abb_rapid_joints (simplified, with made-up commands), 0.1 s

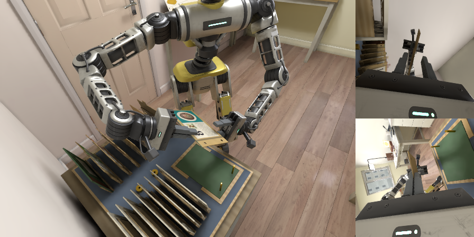R joints 72 68 -78 87 -33 67 -5, 469 -231 219, 7 89 -45, 14 -45 -88, 2. L joints 34 11 -69 74 15 41 -66, 440 -143 169, 27 -84 47, -14 45 88, 36. Torso joints 387. Base. Camera 804 -340 642, -69 14 -71, 28 96 -7
T_ROB_R: MoveAbsJ [71.6,67.5,-78.2,86.7,-33.1,66.6,-4.8], v10, fine, tool0;
T_ROB_R: g_MoveTo 1.7;
T_ROB_L: MoveAbsJ [34.1,11.0,-69.0,73.7,15.5,41.0,-66.5], v10, fine, tool0;
T_ROB_L: g_MoveTo 35.9;
Set_torso [386.5];
Set_base [0.0,0.0,0.0];

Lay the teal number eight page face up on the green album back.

T_ROB_R: g_MoveTo 0.0;
T_ROB_L: MoveAbsJ [34.3,10.6,-69.0,73.5,15.5,40.6,-66.4], v40, fine, tool0;
